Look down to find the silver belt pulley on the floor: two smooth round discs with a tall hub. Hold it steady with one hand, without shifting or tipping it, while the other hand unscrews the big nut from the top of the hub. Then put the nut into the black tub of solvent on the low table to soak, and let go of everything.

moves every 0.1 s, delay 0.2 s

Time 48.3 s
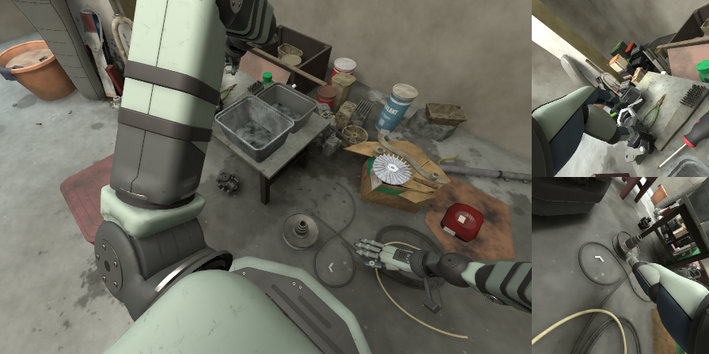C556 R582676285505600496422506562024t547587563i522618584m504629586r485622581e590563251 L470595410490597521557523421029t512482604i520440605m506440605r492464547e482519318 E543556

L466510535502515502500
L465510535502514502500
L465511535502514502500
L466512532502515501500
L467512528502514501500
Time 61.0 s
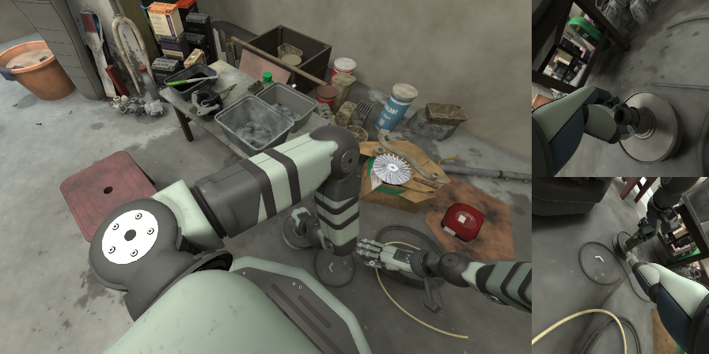C556 R582675286505600496422506562024t547587563i522618584m504629586r485622581e589563251 L528682321500600500528500404027t513481604i521442605m504440606r492467552e525573309 E543556

L500486501
L500488502t505465484i496520493m500519491r500500498
L500493501m500516493r500500498
L500493500
hold
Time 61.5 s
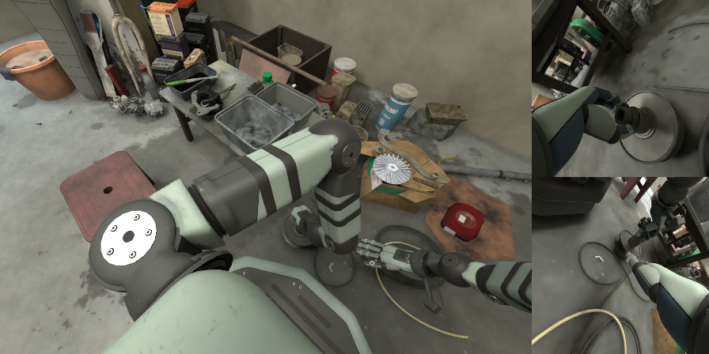C556 R582675285505600496422506562024t547587563i522618584m504629586r485622581e589563251 L528679321500600499528499404025t512480604i522442605m505443605r492467550e525570310 E543556

Lt506465484r500499499
L499496500
L494494497500498500500
L486492493500497499500
L477489490500495499500i495521492r500499499
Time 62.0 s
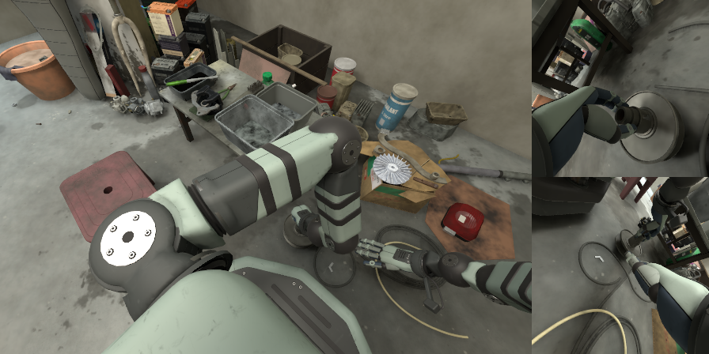C556 R582675285505600496422506562024t547587563i522618584m504629586r485622581e589563251 L527678321500600499529499404025t513480604i522442605m505443605r492466548e524569310 E543556

L470487490500494500500
L464484492500492501500
L458482494500491500500
L456480499500491500500
L456481503500492500500
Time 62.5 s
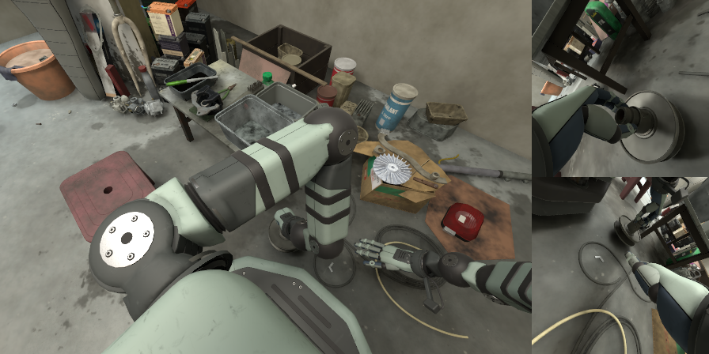C556 R582675285505600496422506562024t547587563i522618584m504629586r485622581e589563251 L512672317500600499539499408025t514480604i520441605m505443605r492465547e523566312 E543556

L456481508500493500500
L457482511500493500500
L457482515501494501500e474489524
L458482517501495501500
L459483520500495500500
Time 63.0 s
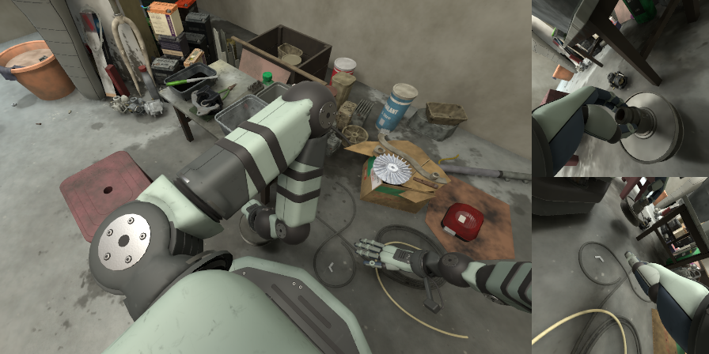C556 R582675285505600496422506562024t547587563i522618584m504629586r485622581e589563251 L489664320501600499552499414025t514480604i520442605m505444605r492465547e515561321 E543556

L460484522500496500500
L461485525500497500500
L462485527501497501500
L463486528t502465484m500515493r500499500
L464487529e421478507
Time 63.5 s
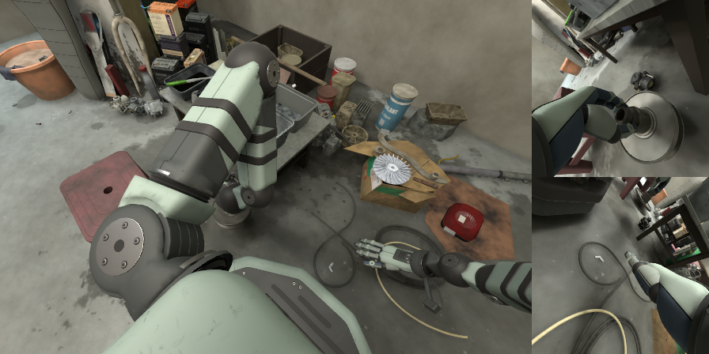C556 R582676285505600496422506562024t547587563i522618584m504629586r485622581e590563251 L467657332500600499558499419025t514480604i520441605m505444605r492465547e493553335 E543556

L464489530e417480498
L464490531e424482489
L466492532500502500500e437485483
L468494533500504500500e451489481
L468496534501505500500e464494483
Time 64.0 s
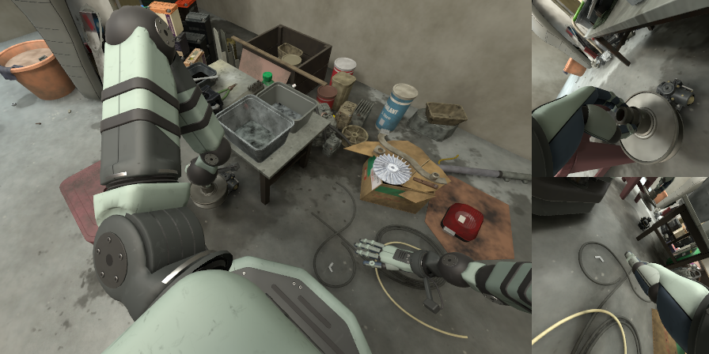C557 R582676285505600496422506562024t547587563i522618584m504629586r485622581e590564250 L448654348500600499559499420025t513480604i520442605m506443605r492464547e453542337 E543556

L468498535501505500500
L471502535501506500500
L473507535501508501500
L475514535501510501500
L479520531500511500500
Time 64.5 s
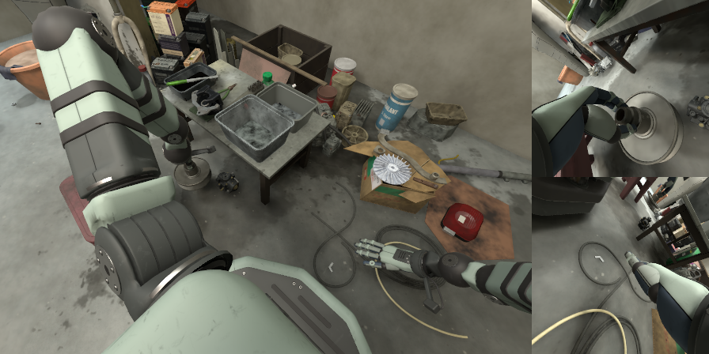C557 R582675285505600496422506562024t547587563i522618584m504629586r485622581e590563250 L432656367500600499551499414025t513480604i520442605m506443605r492464547e434540330 E543556

L486525525500510500500
L493525518501509500500
L497523511501508500500
L500519506501507500500
L501514503501505500500e486525496
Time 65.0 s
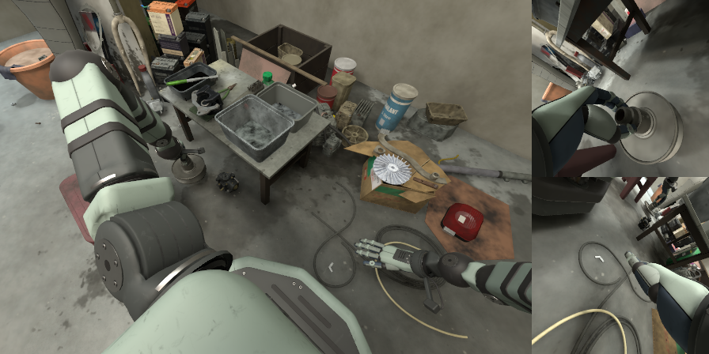C557 R583675285505600496422507562024t547587563i522618584m504629586r485622581e590563250 L424670381500600499535499406025t513480604i520442605m506443605r492464547e427555332 E543556

L501510502501503500500e489517495
L502509501
L501508501
L500506500
L500504500
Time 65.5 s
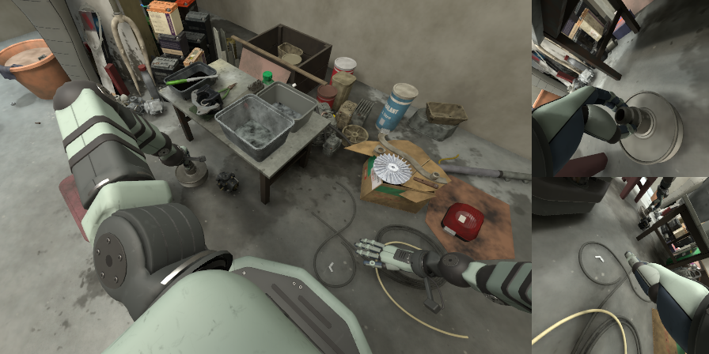C557 R583675285505600496422506562024t547587563i522618584m504629586r485622581e590563250 L424679382500600499529499404025t513480604i520442605m506443605r492464547e420566330 E543556

hold
L500498500t505464484m499514495
hold
hold
L500496500
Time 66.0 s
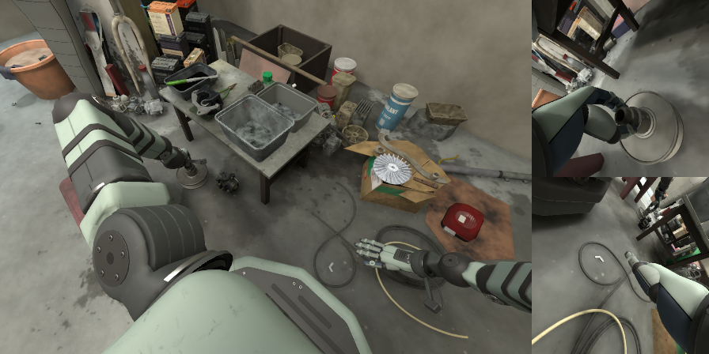C556 R582675285505600496422506562024t547587563i522618584m504629586r485622581e590563251 L424682382500600500529500404025t513481604i520442605m506444605r492464547e417571328 E543556

hold
L500496500
hold
L500499499t504467487i497519494m500513495
Lt501484496i499509498m500506498
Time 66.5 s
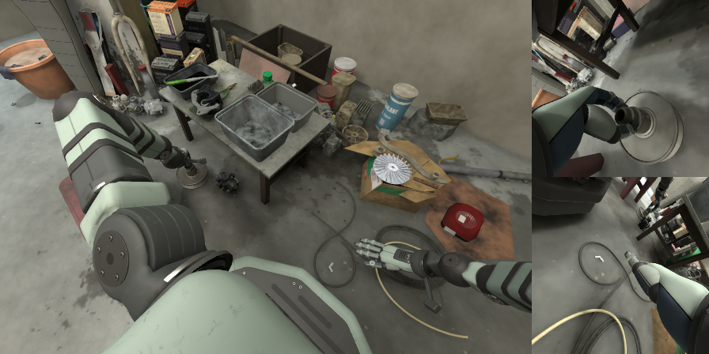C557 R583675285505600496422506562024t547587563i522618584m504629586r485622581e590563250 L424681382500600500529500404025t513480604i520442605m505444605r492464547e418570328 E543556

Lt501500500i500499500m500500501
Lt500501500m500499500
Li500499500
L500499499t500500499i500499500m500499500
Lt500501500i500498500m500498500
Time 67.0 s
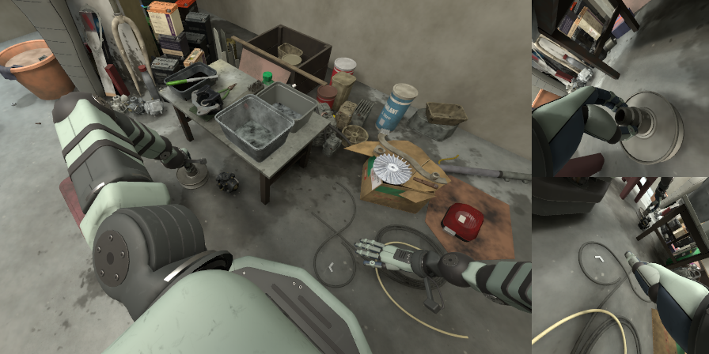C556 R582675285505600496422506562024t547587563i522618584m504629586r485622581e590563251 L424681383500600500529500404029t513483605i520440605m505442606r492464547e418571328 E543556

Lt500505500i500494500m500494500r500501501
Lt500508500i499492500m500489500r500501504
Lt500509500i499490500m500485499r500502505
Lm500491500r500502506
Lt500503500m500497500r500501504
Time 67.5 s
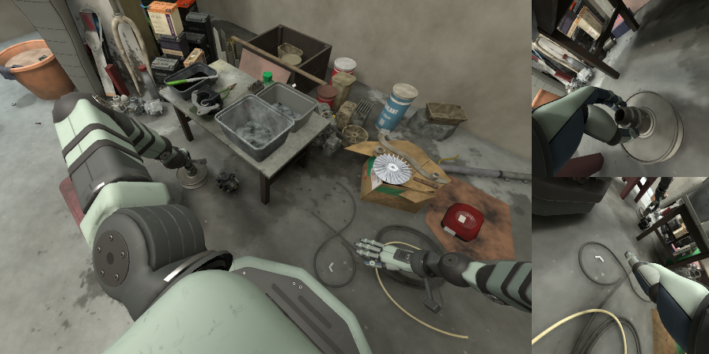C556 R582675285505600496422506562024t547587563i522618584m504629586r485622581e590563251 L424681382500600500529500404042t513488604i520434605m505434605r492465549e418571328 E543556

Li500499500r500500503
L500495500r500500502
L500489500
L501479500500501500500t500504500i500496500m500496500
L502469499t500507500i500493500m500493500
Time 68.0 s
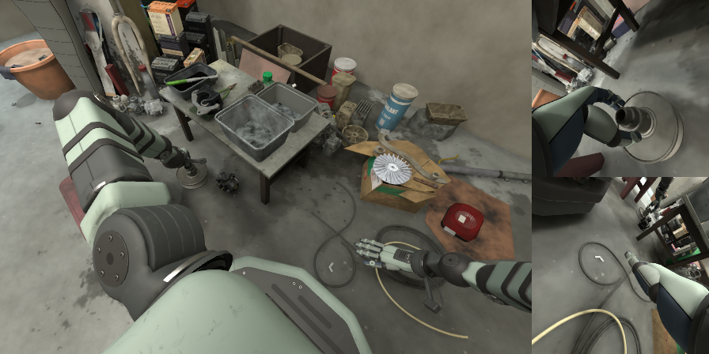C556 R582675285505600496422506562024t547587563i522618584m504629586r485622581e590563251 L424680383500600500529500404052t513493604i520428605m505429605r492466555e418570328 E543556

L502459496t500510500i500490500m500490500
L502453492t500511500i500491500m500489500
L502450488i500493500
L503451484
L505456481e525457489
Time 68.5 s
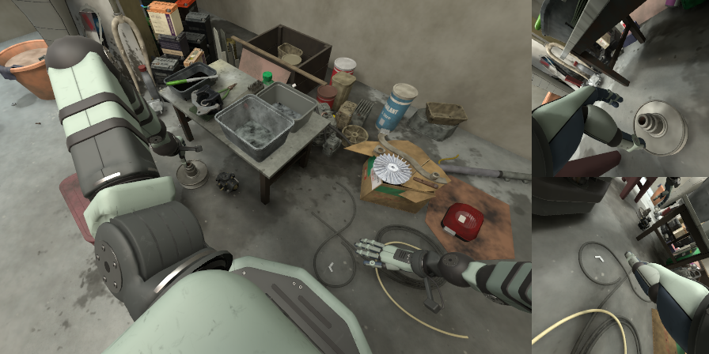C556 R582675285505600496422506562024t547587563i522618584m504629586r485622581e590563251 L425661380500600500528500404074t513504605i520417606m505417606r492466555e429550332 E543556

L506463479e528465490
L505472481e527474493
L504480484e520482494
L503489490
L502495496
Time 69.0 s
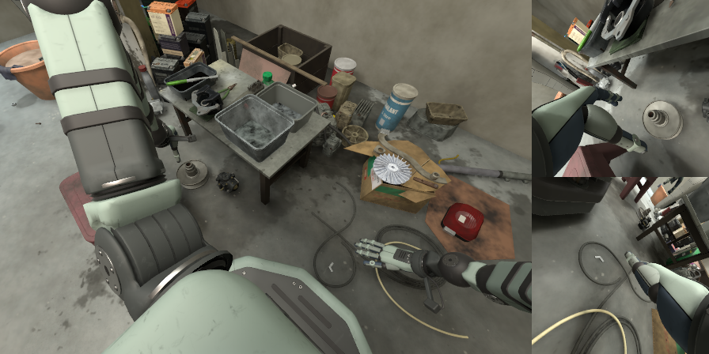C556 R582675286505600496422506562024t547587563i522618584m504629586r485622581e590563251 L427641370500600500528500404079t513507604i520415606m505415605r492466555e443528326 E543556

hold
hold
hold
hold
hold
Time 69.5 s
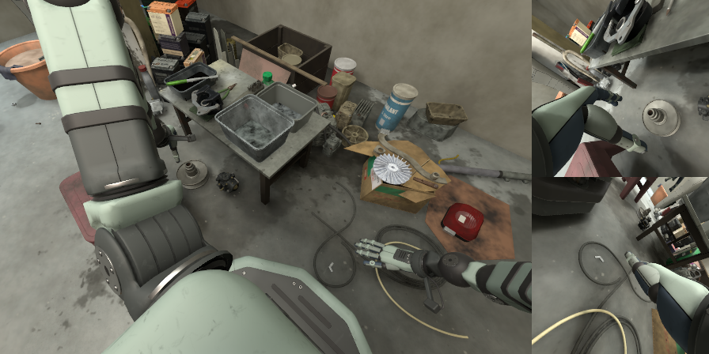C556 R582675285505600496422506562024t547587563i522618584m504629586r485622581e590563251 L428639369500600499528499404079t513507604i520415606m505415605r492466555e445525325 E543556

hold
hold
hold
hold
hold
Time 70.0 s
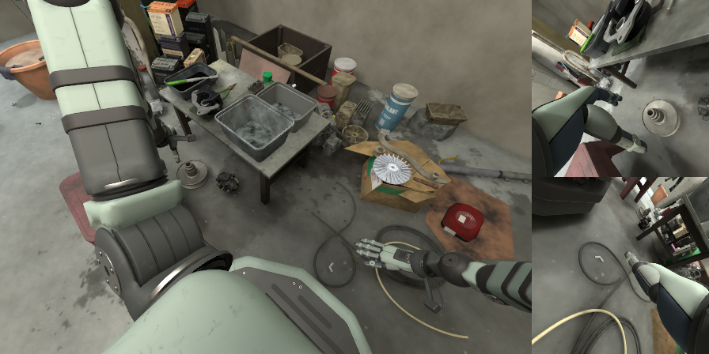C556 R582675285505600496422506562024t547587563i522618584m504629586r485622581e590563251 L428639369500600499528499404079t513507604i520415606m505415605r492466555e445525325 E543556

hold
hold
hold
hold
hold
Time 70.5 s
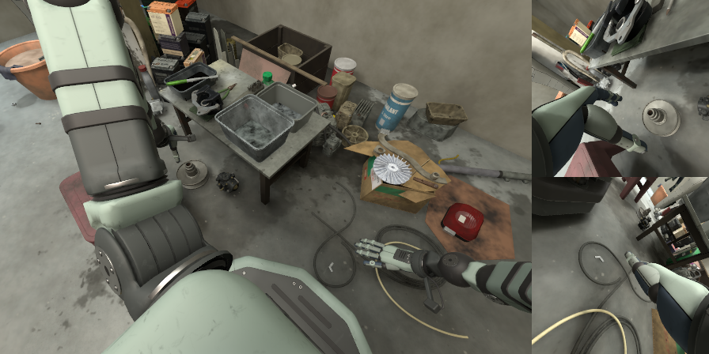C556 R582675285505600496422506562024t547587563i522618584m504629586r485622581e590563251 L428639369500600499528499404079t513507604i520415606m505415605r492466555e445525325 E543556

hold
hold
hold
hold
hold
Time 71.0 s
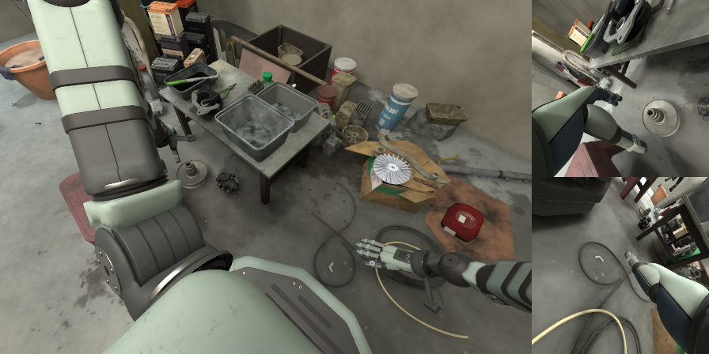C556 R582675285505600496422506562024t547587563i522618584m504629586r485622581e590563251 L428639369500600499528499404079t513507604i520415606m505415605r492466555e445525325 E543556

done
